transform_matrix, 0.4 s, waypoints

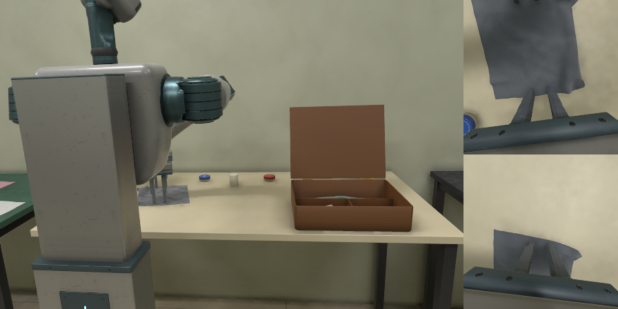R 537 68 17, 4 1 -100, -29 96 0, 33. L 749 132 16, -4 -1 -100, -29 96 0, 33. Base. Camera -830 -437 535, 96 13 -23, 13 -99 -4
right matrix: -0.958 -0.286 0.039 0.537 -0.285 0.958 0.012 0.068 -0.041 0.001 -0.999 0.017; gripper: 0.033
left matrix: -0.956 -0.290 -0.044 0.749 -0.290 0.957 -0.013 0.132 0.046 0.000 -0.999 0.016; gripper: 0.033
base: 0.000 0.000 0.000

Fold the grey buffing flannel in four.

right matrix: -0.957 -0.286 0.039 0.537 -0.286 0.958 0.012 0.068 -0.041 0.001 -0.999 0.015
left matrix: -0.956 -0.290 -0.044 0.749 -0.289 0.957 -0.013 0.132 0.046 0.000 -0.999 0.009
